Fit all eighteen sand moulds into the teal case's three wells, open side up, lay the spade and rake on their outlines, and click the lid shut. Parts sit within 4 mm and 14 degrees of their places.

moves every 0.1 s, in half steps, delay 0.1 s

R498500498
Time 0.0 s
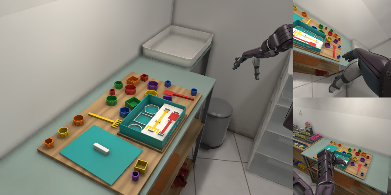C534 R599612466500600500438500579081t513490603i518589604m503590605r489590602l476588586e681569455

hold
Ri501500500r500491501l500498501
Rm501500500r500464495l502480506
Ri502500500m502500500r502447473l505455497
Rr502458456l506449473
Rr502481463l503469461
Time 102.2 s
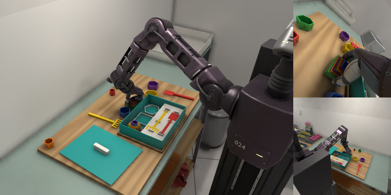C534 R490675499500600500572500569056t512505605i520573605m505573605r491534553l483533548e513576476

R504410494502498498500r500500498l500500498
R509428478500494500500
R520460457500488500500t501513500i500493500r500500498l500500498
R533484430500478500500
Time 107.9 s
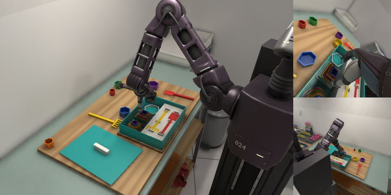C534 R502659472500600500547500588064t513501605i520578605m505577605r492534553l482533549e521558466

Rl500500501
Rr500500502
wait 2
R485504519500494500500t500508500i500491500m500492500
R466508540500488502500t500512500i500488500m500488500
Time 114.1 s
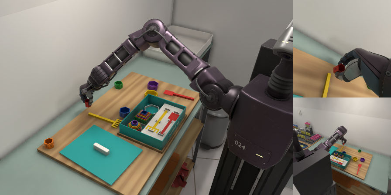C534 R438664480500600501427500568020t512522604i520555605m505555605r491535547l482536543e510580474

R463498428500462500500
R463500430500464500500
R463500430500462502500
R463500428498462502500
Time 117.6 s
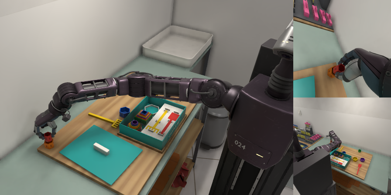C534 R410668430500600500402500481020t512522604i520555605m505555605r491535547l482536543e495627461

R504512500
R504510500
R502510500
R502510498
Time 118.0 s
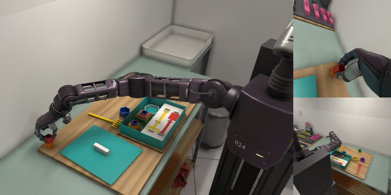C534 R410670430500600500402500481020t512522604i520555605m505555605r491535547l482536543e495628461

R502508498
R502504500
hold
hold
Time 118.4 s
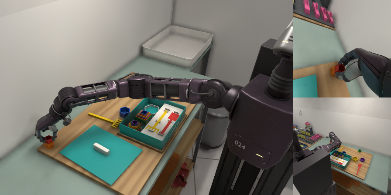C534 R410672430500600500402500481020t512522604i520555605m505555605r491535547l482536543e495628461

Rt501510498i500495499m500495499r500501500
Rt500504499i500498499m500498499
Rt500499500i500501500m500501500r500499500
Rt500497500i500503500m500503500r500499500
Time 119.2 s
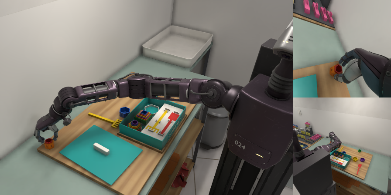C534 R410672430500600500402500481036t512514604i520563605m505563605r491535548l482534544e495628461

Rt501500500
Rl501498503
R502500498r500500502l501499503
R504512500500500498500r500500502l501499503
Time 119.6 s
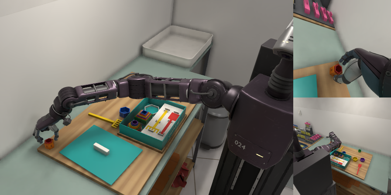C534 R410672430500600500402500481040t513513604i520566605m505565605r492534553l482533547e495628461

R504528502
R504526502
R502512500l500500501
R502502500
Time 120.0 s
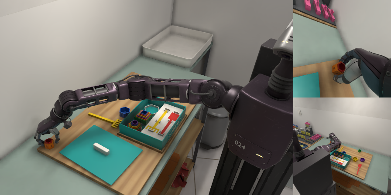C534 R410676431501600500402501481040t513513604i520566605m505566605r492534555l482532549e496630460

hold
hold
Rt500505500i500495500m501495500
hold
Rt500505500i500495500m500495500
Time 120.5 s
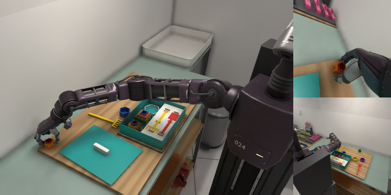C534 R410677431501600500402501481035t513515604i520563605m505563605r492534555l482532550e496630460

Rt500504500i500495500m500494500
Rt500499500i500495500m500494500
Rt500502500i500499500m500499500
Rt500508498i500499499m500498498r500500499l500500499
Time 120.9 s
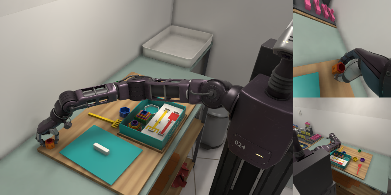C534 R410676431501600500402501481030t513516605i520558606m506558606r492534555l482532550e496630460

Rt501514497i499497499m500497498r500500497l501500498
R502490498t501513497i499495499m500495498
R504468498502500502500i499494499m499493498l501500498
R504442500r500500498l500500498
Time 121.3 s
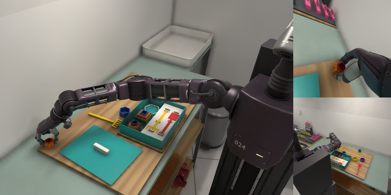C534 R410675431501600500402501481028t513519604i520560605m506560605r492534553l483533548e496630460

R502418500r500500498l500500498
R502410500m500494498r500500498l500500498
R502426498
R502452498r500500498l500501498
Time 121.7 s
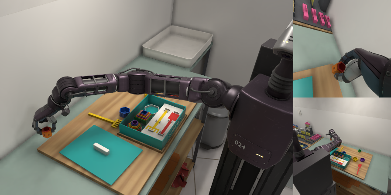C534 R410659431500600501402500481028t513519604i520559605m505559605r492534551l482533546e495624462

R502478498
hold
Rr500501498l500501499
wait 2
B498500494
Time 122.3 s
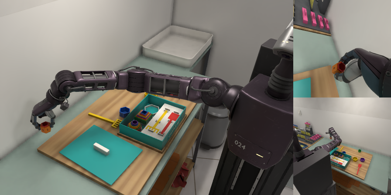C534 R410655431500600501402500481028t513519604i520559605m505559605r492534548l482534543e494622461

B495501483
R504498502t500511498r500501499l500501499 B490501468
B486501455
B483502444
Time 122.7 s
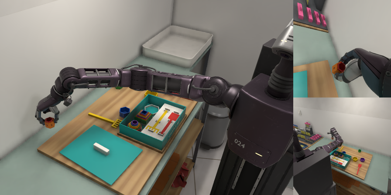C534 R413655441500600501401500486028t513519604i520559605m505559605r492535547l482535543e499622468

B480503436
B478503430
B478503428
B478503427
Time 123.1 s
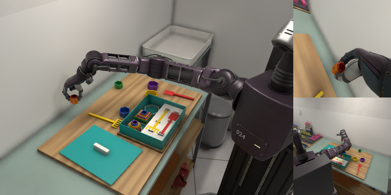C534 R430655481500600501400500505028t513519604i520559605m505559605r492535547l482535542e519622492

B479503432
B481503438
B483503445
B487502457
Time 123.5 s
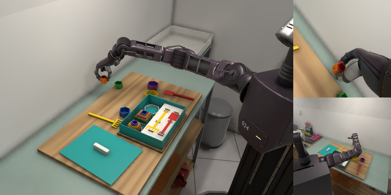C534 R457655522500600500403500526028t512519604i520559605m505559605r492535547l482535542e546622513

B491501470
B495500484
hold
hold
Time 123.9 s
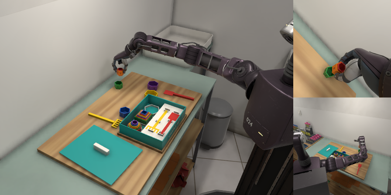C534 R472655538500600500406500535028t512519604i520559605m505559605r492535547l482535542e560622521

hold
hold
hold
R500508500500506500500
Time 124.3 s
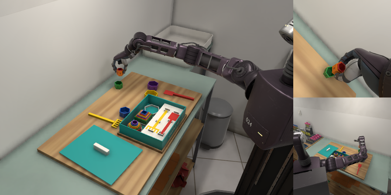C534 R472655538500600501406500535028t512519604i520559605m505559605r492535547l482535542e559622521

R496518502500514502500
R494530504500524502500
R494536504500528500500
R494534504500526500500
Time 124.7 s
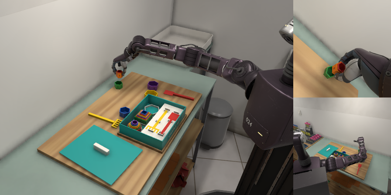C534 R471660539500600500411500546028t512519604i520559605m505559605r492535547l482535542e559624520

R494528502500522500500
R498516502500514500500
R500510500500508500500
hold
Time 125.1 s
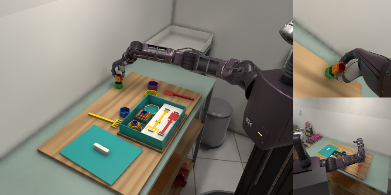C534 R469665540500600500418500558028t512519604i520559605m505559605r492535547l482535542e556627518

R500500498500502500500
hold
hold
hold
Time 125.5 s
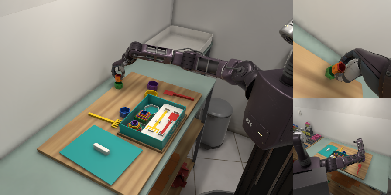C534 R469666540500600500419500559028t512519604i520559605m505559605r492535547l482535542e555627517

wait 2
R502502498
R502506500
R502508500500502500500
R502510498
R502510498502502500500
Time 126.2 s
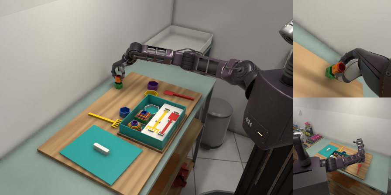C534 R469667540500600500419500559028t512519604i520559605m505559605r492535547l482535542e556628517

R500510498
R500510498
R502510498
R502510498
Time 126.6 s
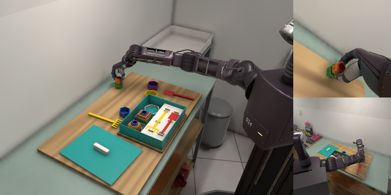C534 R469669540500600501420500560028t512519604i520559605m505559605r492535547l482535542e555629517

R502510498500498500500
R502510498
hold
hold
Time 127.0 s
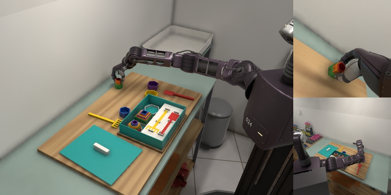C534 R469672540500600500419500559028t512519604i520559605m505559605r492535547l482535542e555630516

hold
Rt501508499i500496499m500496499
Rt500502500i500499500m500499500
Rt500499500i500502500m500502500
Rt500497500i500504500m500504500
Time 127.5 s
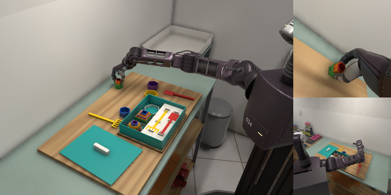C534 R469672540500600500419500559029t512518605i520559605m505559605r492535547l482535542e556630516

Rt500494500i500507500m500507500r500500501l500500501
Rt500492500i500508500m500508500l500499503
Rt500494500r500499505l501497503
Rr500499504l500499503
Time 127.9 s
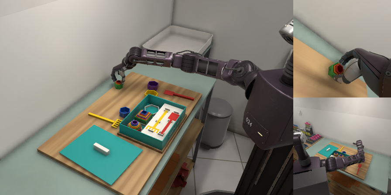C534 R469672540500600500419500559041t512512605i520566605m505566605r492535547l481535544e556630516

Rr500499506l501498503
hold
R502504498r500500503l501499502
R502520498
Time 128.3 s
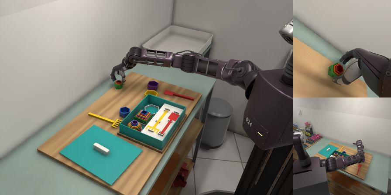C534 R469672540500600500419500559047t512509605i520569605m505569605r492534554l482532548e556630516

R502530498l500500501
R502520498
hold
Rl500501501
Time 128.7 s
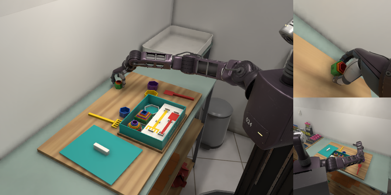C534 R469676540500600500419500559047t512509605i520569605m505569605r492534555l482532549e556631516

hold
Rt500503500i500498500m500497500
Rt500505500i500495500m500495500
Rt500505500m500495500
Rt500504500i500495500m500495500
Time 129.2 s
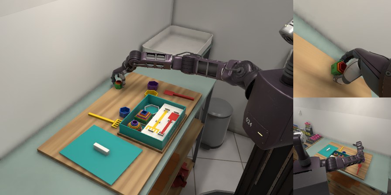C534 R469676540500600500419500559041t512512605i520566605m505566605r492534555l482533550e556631516

Rt500504500i500495500m500495500
Rt500499500i500495500m500497500
Rt500503499i500499499m500499499
Rt501509499i500498500m500497499r500500499l500500499
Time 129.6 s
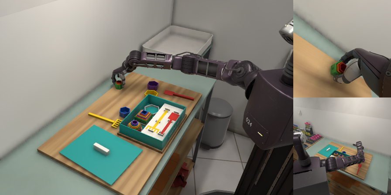C534 R469676540500600500419500559037t512512605i520562606m505562606r492534555l482533550e556631516

Rt501515497i499497499m500496498r500500497l500500498
R502484494498498500500t501513498i499495499m500495498l501500498
R503462488t501512498i499493499m500493498l501500498
R507444474500494502500r500500498l501500498
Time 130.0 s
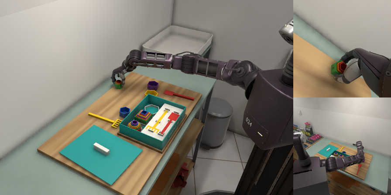C534 R469675539500600500419500559035t513516604i520563605m506563605r492534552l482533548e556631516

R510438457500488502500r500500498l500500498
R515454435500482500500r500500498l500500498
R518476415500476500500e521488515
R521494403500472500500r499500498l500500498
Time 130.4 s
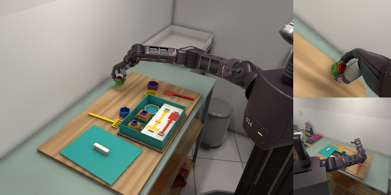C534 R471664529499600500414499551034t513515604i520562605m506562605r492534550l482533545e559626520

R523498397498472498500
R523498395498472498500
R521498393498470500500r500501499l500501499
R521500393500470500500
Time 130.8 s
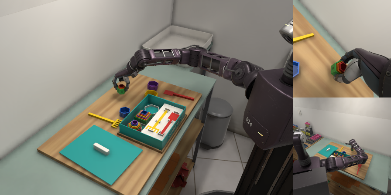C534 R476664508500600500405500532034t513515604i520562605m506562605r491534549l482533544e562624522

R521500395500470500500
R520502405498474500500
R516502421498478500500t500512498r500501499l500501499
R512504447498486500500
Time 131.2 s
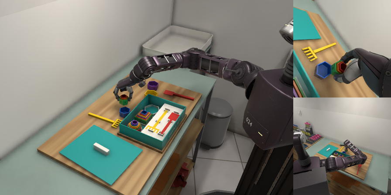C534 R479664488500600500401500513034t513515604i520562605m506562605r492535548l482534543e561627520

R506506468500492500500e492498496
R503504484500496500500e496494500
hold
hold
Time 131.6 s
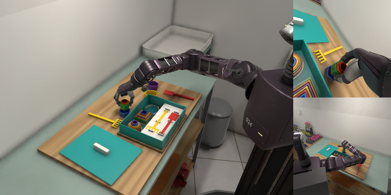C534 R480665482500600500400500507034t512515604i520562605m506562605r492536547l482535542e560628519

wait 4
R502500498
R502504498
R502508498
R502512500500502498500
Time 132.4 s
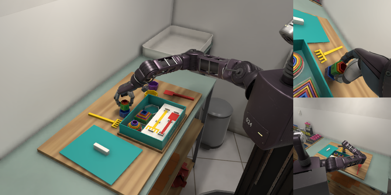C534 R481666482500600499400500507034t512515604i520562605m506562605r492536547l482535542e560628519

R502512500
R502510498
R502510498502500500500
R500512498
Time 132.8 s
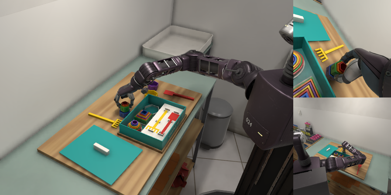C534 R481669482501600499400501508034t512515604i520562605m506562605r492536547l482535542e560629519

R500512498
R502510498
R502510498
R502508498500498500500
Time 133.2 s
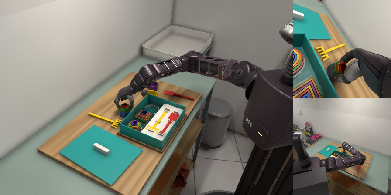C534 R481671482501600500400501508034t512515604i520562605m506562605r492536547l482535542e560630519

hold
hold
R500482498500500502500
R500466498
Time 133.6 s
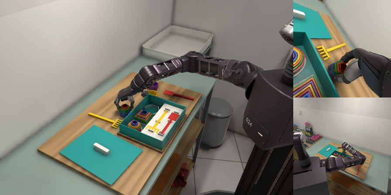C534 R481672482501600500400501507034t512515604i520562605m506562605r492536547l482535542e560630519

R502466498
R502476498
R502486498
R500492498
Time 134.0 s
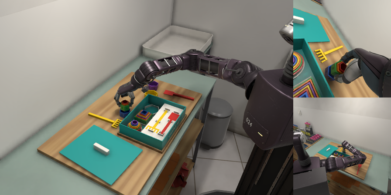C534 R481666482500600500400500507034t512515604i520562605m506562605r492536547l482535542e560628519

hold
hold
hold
Rt501512498i500494499m499494499r500501500
hold
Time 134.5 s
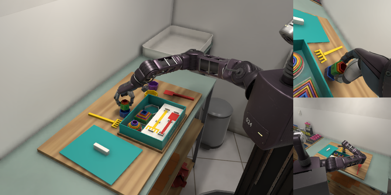C534 R481666482500600500400500507034t512515604i520562605m506562605r492536547l482535542e559628519

hold
R502502498
R502506498
R502510498
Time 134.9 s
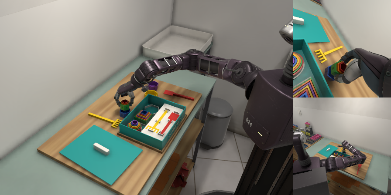C534 R481666482500600500400500507034t512515604i520562605m505562605r492536547l482535542e560628519

R502510500
R502510500
R502510500
R502512498
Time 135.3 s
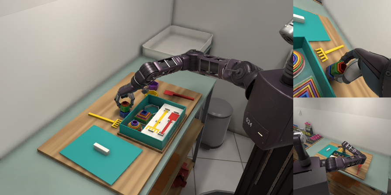C534 R481668482500600500400500507034t512515604i520562605m505562605r492536547l482535542e560628519

R500512498
R500510498
R502510498
R502510496500498500500
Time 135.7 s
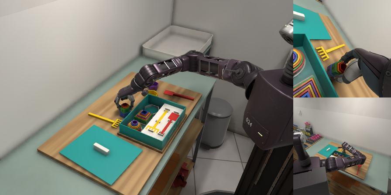C534 R481671482500600500400500507034t512515604i520562605m505562605r492536547l482535542e560629519

hold
hold
hold
R500484498
R500468498
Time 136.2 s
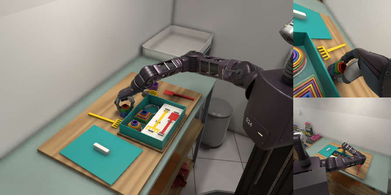C534 R481672482500600500400500506034t512515604i520562605m505562605r492536547l482535542e560630519

R502464498
R502476500
R502486500
R500494498
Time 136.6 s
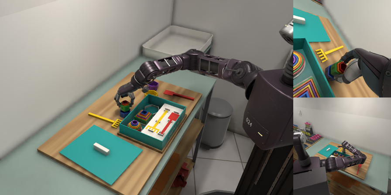C534 R481666482500600500400500506034t512515604i520562605m505562605r492536547l482535542e560628520

hold
hold
R502498498
hold
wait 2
